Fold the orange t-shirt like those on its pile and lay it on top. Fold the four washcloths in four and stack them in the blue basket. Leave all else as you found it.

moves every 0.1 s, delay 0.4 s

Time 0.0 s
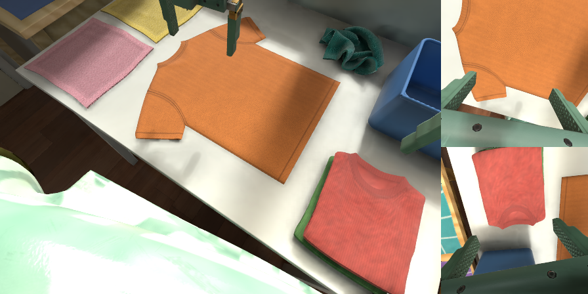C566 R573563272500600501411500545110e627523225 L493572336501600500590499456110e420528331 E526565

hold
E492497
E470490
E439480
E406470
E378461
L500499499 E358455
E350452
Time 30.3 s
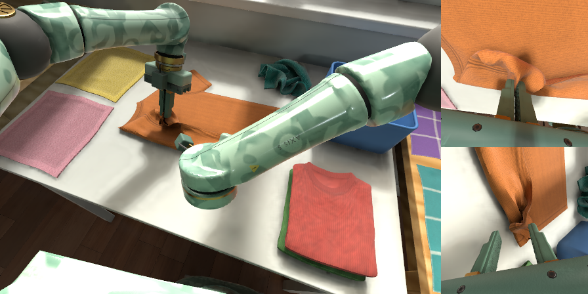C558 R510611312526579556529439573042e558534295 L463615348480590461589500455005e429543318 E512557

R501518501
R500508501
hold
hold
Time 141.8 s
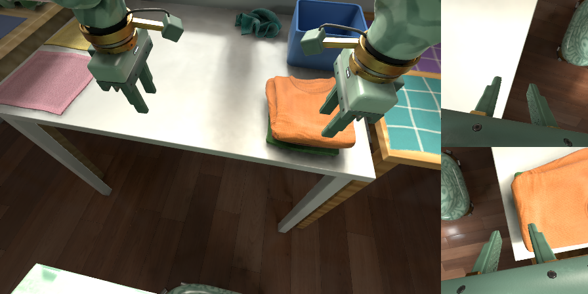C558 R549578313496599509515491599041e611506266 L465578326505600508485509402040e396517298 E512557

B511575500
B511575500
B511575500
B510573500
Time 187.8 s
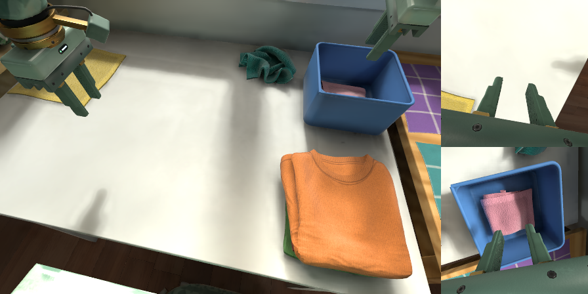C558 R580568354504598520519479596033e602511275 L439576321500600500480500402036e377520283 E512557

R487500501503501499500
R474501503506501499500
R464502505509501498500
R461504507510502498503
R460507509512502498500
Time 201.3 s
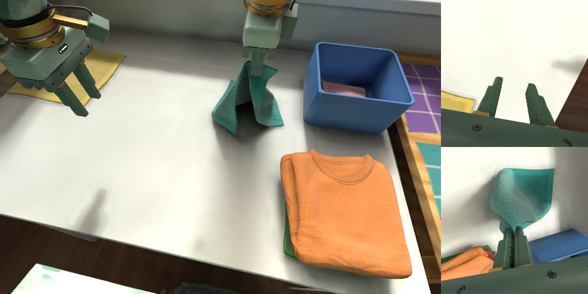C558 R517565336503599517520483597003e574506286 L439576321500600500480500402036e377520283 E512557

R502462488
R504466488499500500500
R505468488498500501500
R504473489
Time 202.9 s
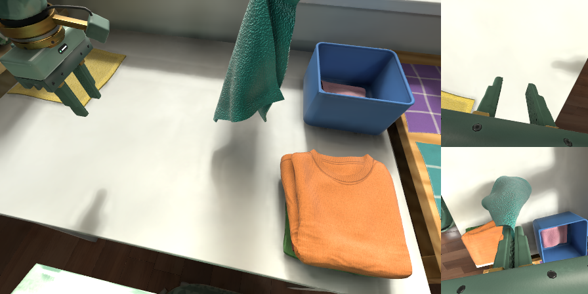C558 R518528325501600507520493598003e570486274 L439576321500600500480500402036e377520283 E512557

B500526500
B499537501
R497499500499500499500 B499545501
B499549500
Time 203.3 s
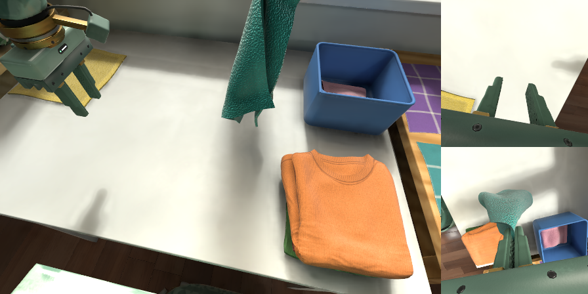C558 R518528325501600507520493598003e570486274 L439575321500600500480500402036e376520283 E512557

B499550500
B499545500
B500537500
B500527500
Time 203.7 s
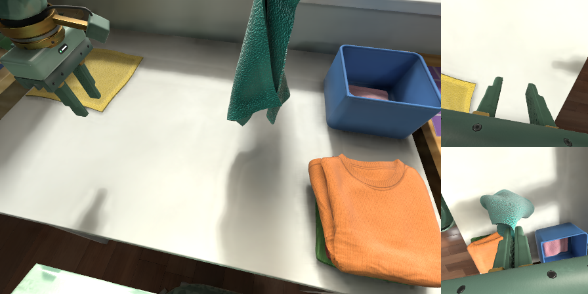C558 R518528325501600507519493598003e570486274 L439576321500600500480500402036e377520283 E512557

B500515500
hold
hold
hold
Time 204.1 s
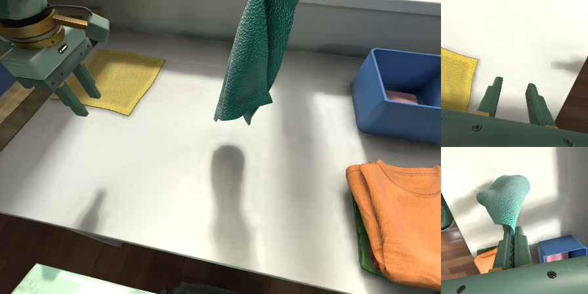C558 R518528325502600506520493598003e572486274 L439576321500600500480500402036e379520283 E512557

hold
hold
hold
hold
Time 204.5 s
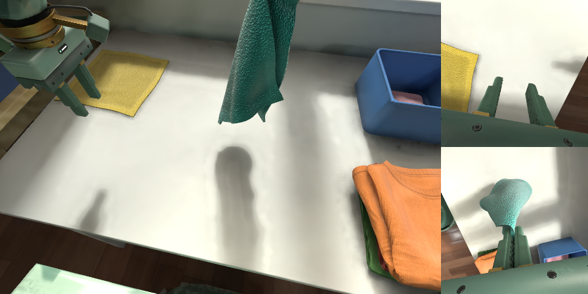C558 R518528325501600507520493598003e569486274 L439575321500600500480500402036e377520283 E512557

hold
hold
hold
hold
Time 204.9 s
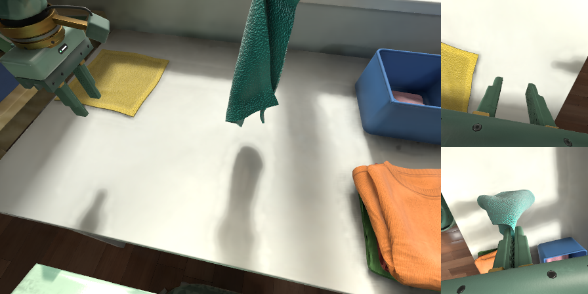C558 R518528325502600506520493598003e570486274 L439576321500600500480500402036e377520283 E512557

hold
hold
hold
hold
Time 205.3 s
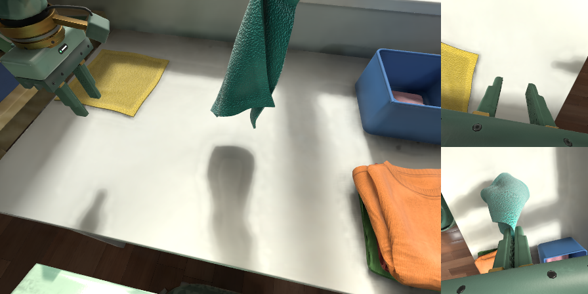C558 R518528325502600506520493598003e570486274 L439576321500600500480500402036e377520283 E512557

hold
hold
hold
hold
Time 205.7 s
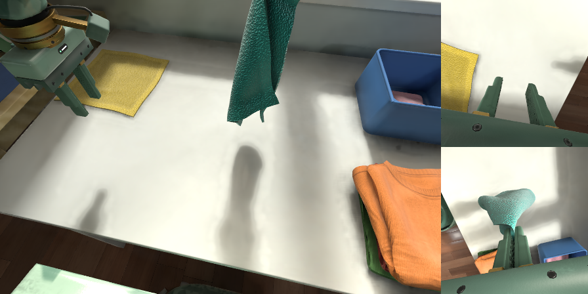C558 R518528325502600506520493598003e570486274 L439576321500600500480500402036e377520283 E512557

hold
hold
hold
hold
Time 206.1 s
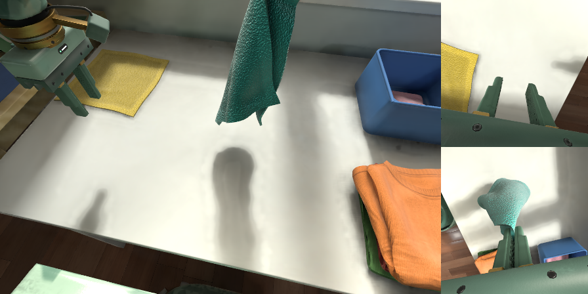C558 R518528325502600506520493598003e570486274 L439576321500600500480500402036e377520283 E512557

hold
hold
hold
hold
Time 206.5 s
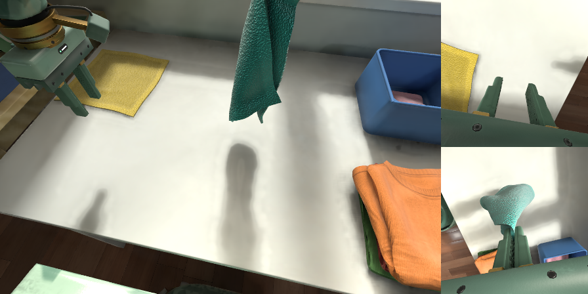C558 R518528325502600506520493598003e570486274 L439576321500600500480500402036e377520283 E512557

hold
hold
hold
hold
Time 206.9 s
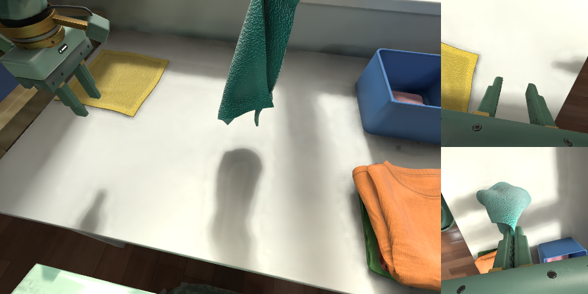C558 R518528325502600506520493598003e570486274 L439576321500600500480500402036e377520283 E512557

hold
hold
hold
hold
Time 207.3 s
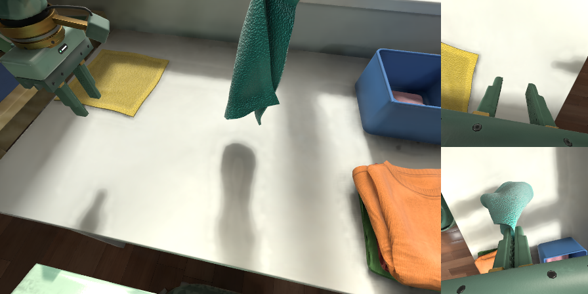C558 R518528325502600506520493598003e570486274 L439576321500600500480500402036e377520283 E512557

hold
hold
hold
hold
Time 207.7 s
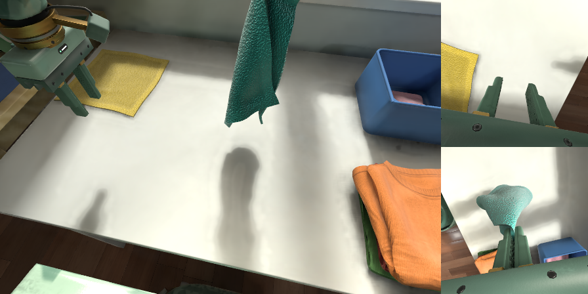C558 R518528325502600506520493598003e570486274 L439576321500600500480500402036e377520283 E512557

hold
hold
hold
hold
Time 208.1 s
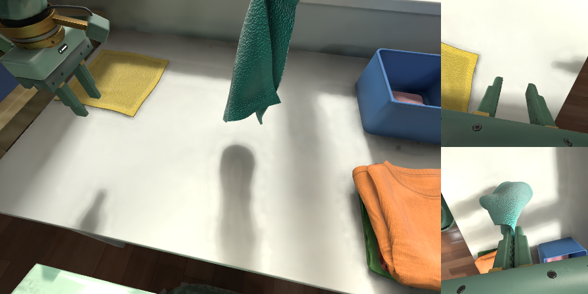C558 R518528325502600506520493598003e570486274 L439576321500600500480500402036e377520283 E512557

hold
hold
hold
hold
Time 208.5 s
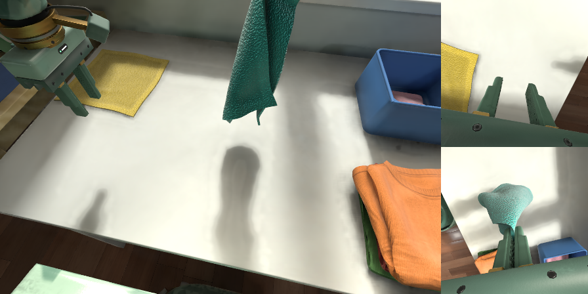C558 R518528325502600506520493598003e570486274 L439576321500600500480500402036e377520283 E512557

hold
hold
hold
hold
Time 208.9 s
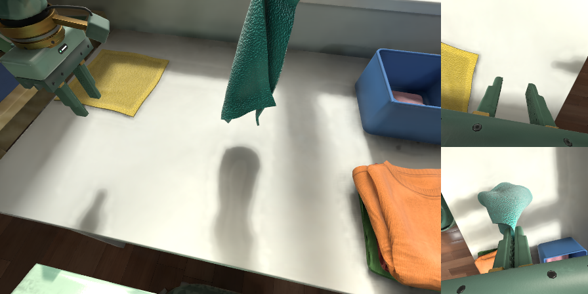C558 R518528325502600506520493598003e570486274 L439576321500600500480500402036e377520283 E512557

hold
hold
hold
hold
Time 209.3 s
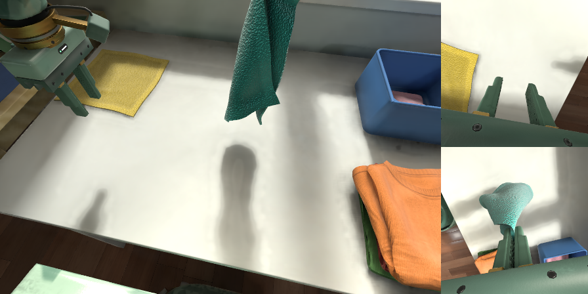C558 R518528325502600506520493598003e570486274 L439576321500600500480500402036e377520283 E512557

R497499498500503500500
R494499496500505500500
R493499495500506500500
R493500495500507500500
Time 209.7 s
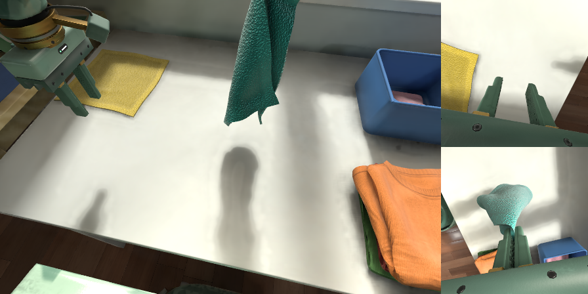C558 R518528325502600506520493598003e570486274 L439576321500600500480500402036e377520283 E512557

R492500494500508500500
R491499494500508500500
R491499494500508500500
R491499494500508500500
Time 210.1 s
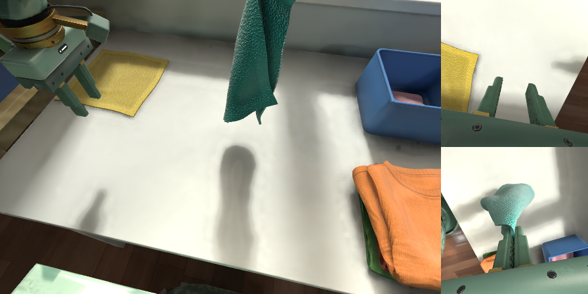C558 R516528324502600506528493596003e568486274 L439576321500600500480500402036e377520283 E512557

R490500494501509500500
R490500493501510500500
R490500493500510500500
R489500492500510500500
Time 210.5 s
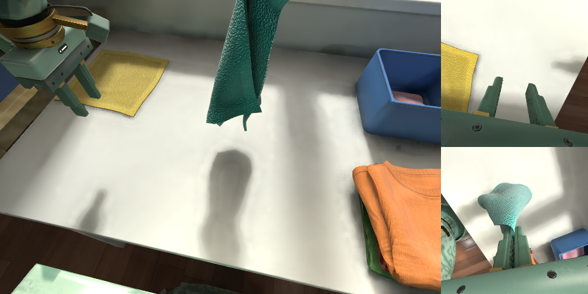C558 R512528322503600506538494592003e566485274 L439576321500600500480500402036e377520283 E512557

R489500492500510500500
R489500492500511500500
R489500492500511501500
R488500492500511500500
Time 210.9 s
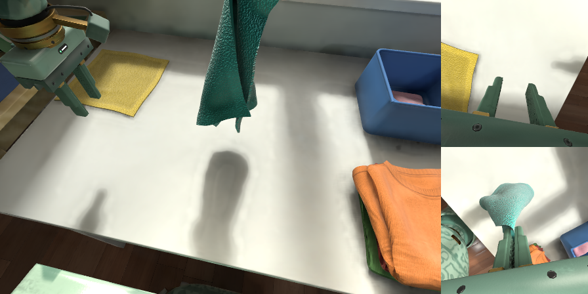C558 R508528319504600506551493586003e564485274 L439576321500600500480500402036e377520283 E512557

R488501491500512500500
R488501491501512500500
R488501490501512500500
R488501490500512500500
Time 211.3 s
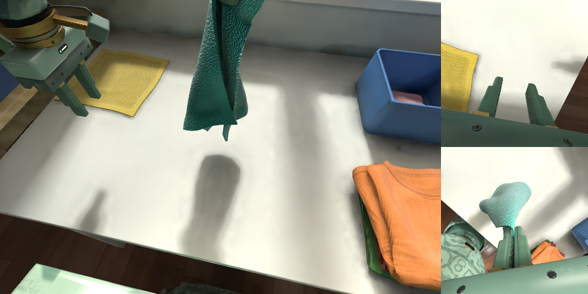C558 R502528316505600505565493576003e559485274 L439576321500600500480500402036e377520283 E512557

R488501491500513500500
R488501491500513501500
R487502489500513501500
R486503487499513502500
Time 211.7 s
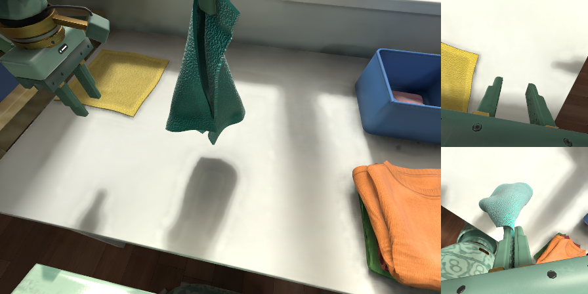C558 R498529312506600505576493564003e557484274 L439576321500600500480500402036e377520283 E512557

R485504486499513502500
R484506486499513502500
R485506487499513502500
R486507488500514502500
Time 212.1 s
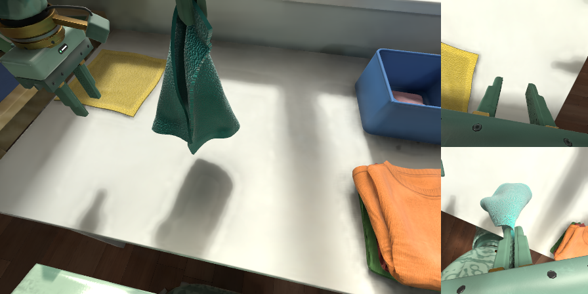C558 R492530308505600503587494549003e553484274 L439576321500600500480500402036e377520283 E512557

R489507489500514502500
R492507491499513502500
R497506497499509502500
R504506502500506501500
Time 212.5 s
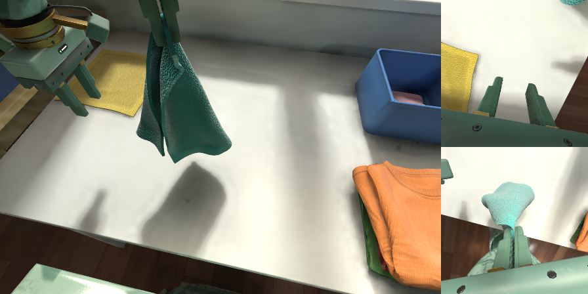C558 R486532303503600501595497530003e551486275 L439576321500600500480500402036e377520283 E512557

R517504511500502501500
R528504519500498500500
R535505524500496500500
R536505525500496500500
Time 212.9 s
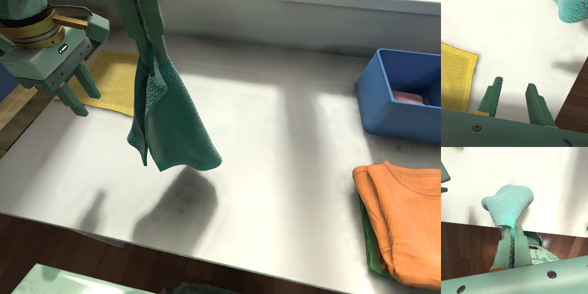C558 R483536301500600500599500515003e550487276 L439576321500600500480500402036e377520283 E512557

R533507523500493500500
R530509521500490500500
R528511519500489500500
R528513519501488499500
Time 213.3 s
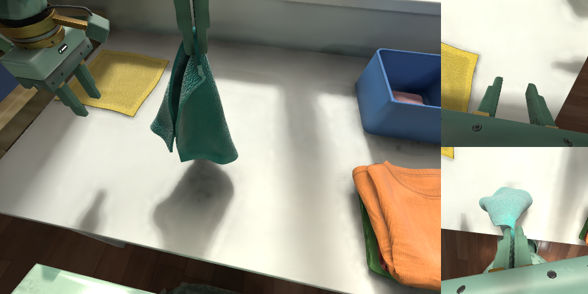C558 R495538309500600500598500517003e559489278 L439576321500600500480500402036e377520283 E512557

R526514518501488499500
R525515517500488500500
R524516516500487500500
R523517516500487500500
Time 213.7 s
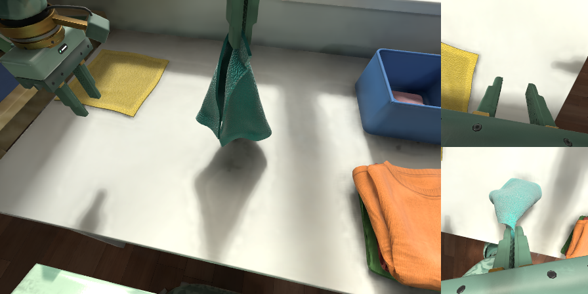C558 R508542318499600500595501531003e568492279 L439576321500600500480500402036e377520283 E512557

R521518514500487500500
R520519514500487500500
R519519513501487500500
R518520512501487500500
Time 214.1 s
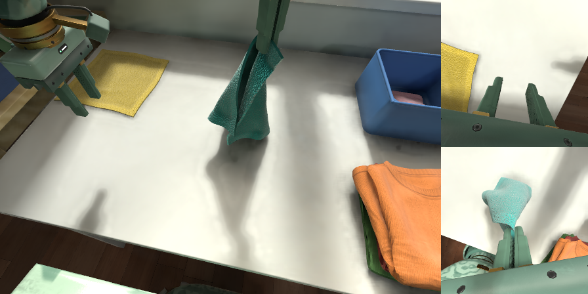C558 R519549326500600500587500548003e574496280 L439576321500600500480500402036e377520283 E512557

R517521511500487500500
R516522511500488500500
R515522511500488500500
R514522509500488500500
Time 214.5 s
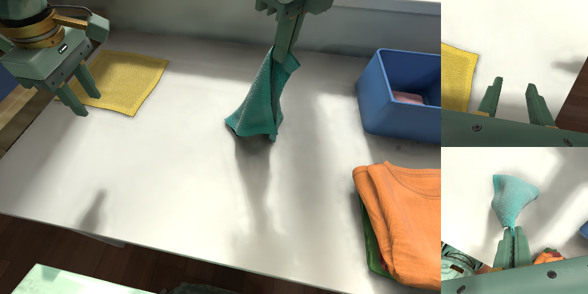C558 R527558332500600500577500564003e579501282 L439576321500600500480500402036e377520283 E512557

R514524509500488500500
R513525508501489500500
R512524508501489500500
R511524507500489500500
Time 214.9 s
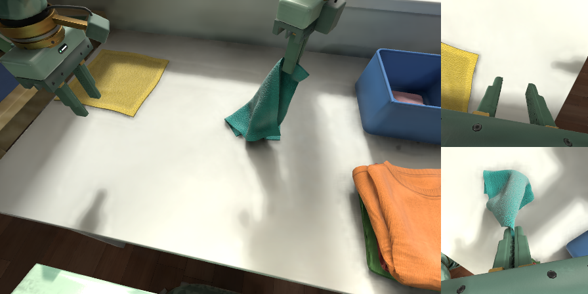C558 R534568337500600500563500577003e582507284 L439576321500600500480500402036e377520283 E512557

R511524507500489500500
R510522507500490500500
R509521506500491500500
R508521505501493500500
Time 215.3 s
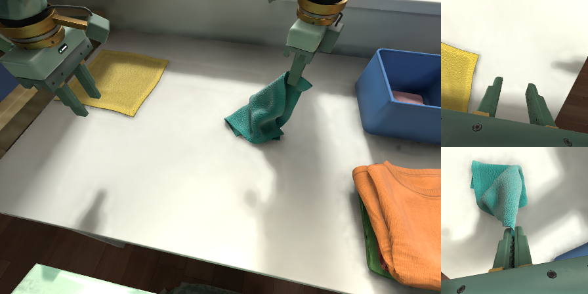C558 R540578341500600500550500587003e585513285 L439576321500600500480500402036e377520283 E512557

R508521505501494500500
R508520505500494500500
R507519505500494500500
R506518504500494500500
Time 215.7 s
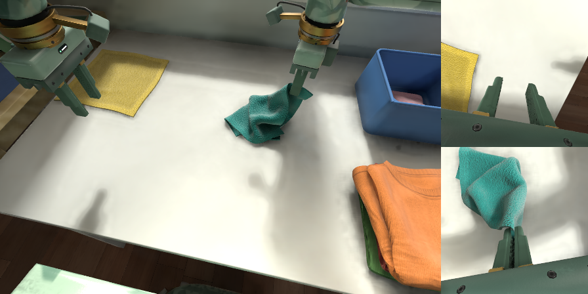C558 R544588344500600500537500593003e585519287 L439576321500600500480500402036e377520283 E512557

R506517504500494500500
R506517503500495500500
R505516503501495500500
R504514503501496500500
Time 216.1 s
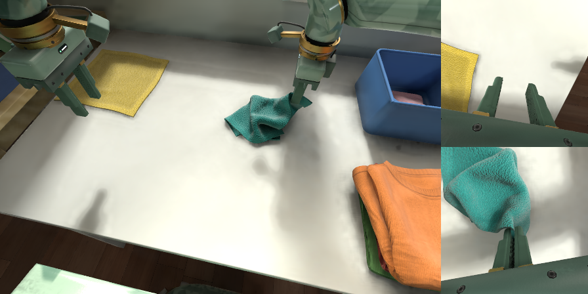C558 R547597346500600500529500596003e586525287 L439576321500600500480500402036e377520283 E512557

R503508501
R501503500500499500500
hold
hold
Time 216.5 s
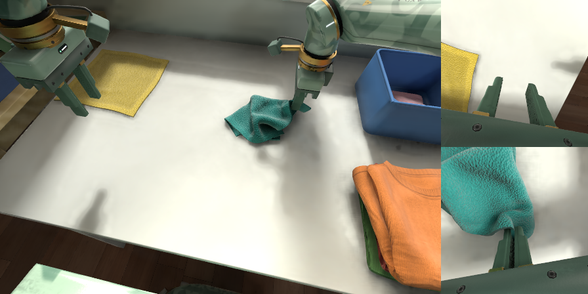C558 R549605348500600500521500598003e585529288 L439576321500600500480500402036e377520283 E512557

R496489497501502500500
R492479495502505500500
R489472494502507499500
R489470493502507499500
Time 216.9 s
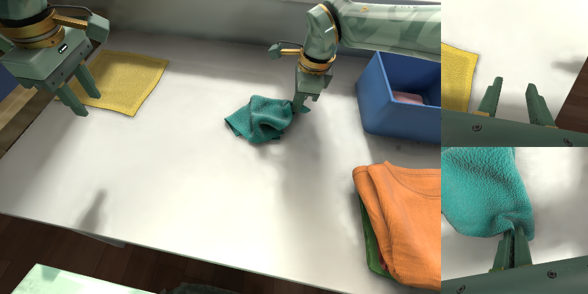C558 R550606348500600500520500598003e585531288 L439576321500600500480500402036e377520283 E512557

R488468493503508499500
R488467492504509499500
R488466492503509499500
R488464492503510499500
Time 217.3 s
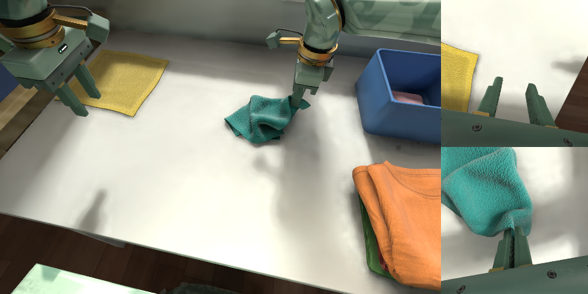C558 R546598346501600503527497596003e586526288 L439576321500600500480500402036e377520283 E512557

R489465492502513499500
R490465492502515499500
R491466492501516499500
R491466492500517499500
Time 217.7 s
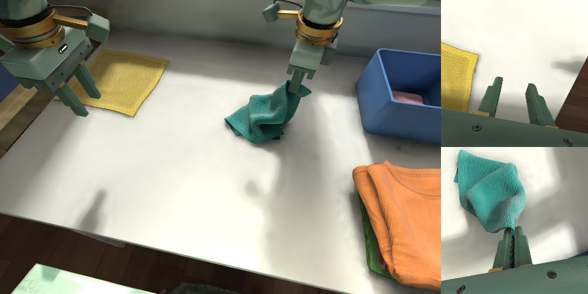C558 R541583343503600508539492592003e586517286 L439576321500600500480500402036e377520283 E512557

R492466493500518500500
R492466493500519500500
R494467493500519500500
R495468493500518500500
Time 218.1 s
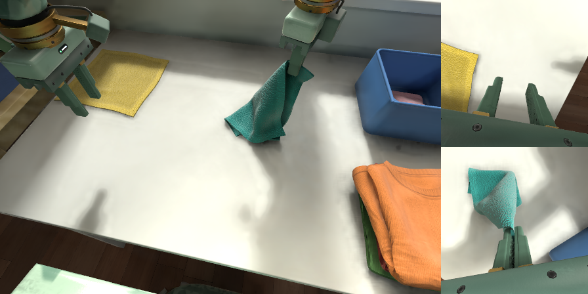C558 R537569340506599509558489580003e584508283 L439576321500600500480500402036e377520283 E512557

R496469493500518500500
R497469493500518500500
R498469493500518501500
R499470494499517501500
